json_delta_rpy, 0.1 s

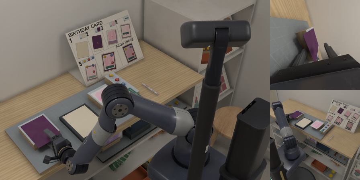R 527 392 69, 99 -7 -13, 13 -1 99, 64. Base. Camera -430 838 1152, 54 -55 -64, -71 -70 0

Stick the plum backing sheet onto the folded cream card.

{"arm": {"position": {"x": 0.1, "y": 0.4, "z": 0.2}, "rotation": {"roll": 0.2, "pitch": -0.2, "yaw": 0.0}, "grip": 0.21}}
